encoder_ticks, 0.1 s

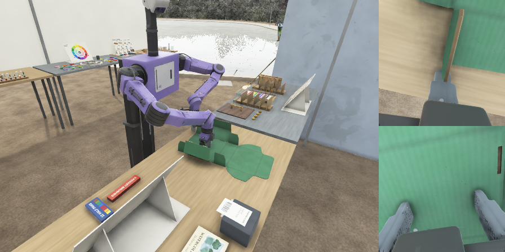R joints 72 26 78 94 -84 -85 98, 444 -56 795, 1 0 -100, 0 -100 0, 90. L joints 77 40 62 130 -99 -83 122, 279 101 807, 1 0 -100, 0 -100 0, 0. Torso joints 793. Base. Camera 833 -1007 1514, -41 77 -48, 88 48 3
2864,2346,2932,3122,1087,1082,3158,90,2929,2501,2753,3526,927,1104,3438,0,793,0,0,2048

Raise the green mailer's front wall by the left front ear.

2850,2342,2929,3106,1076,1095,3142,90,2930,2501,2756,3519,932,1107,3430,0,792,0,0,2048
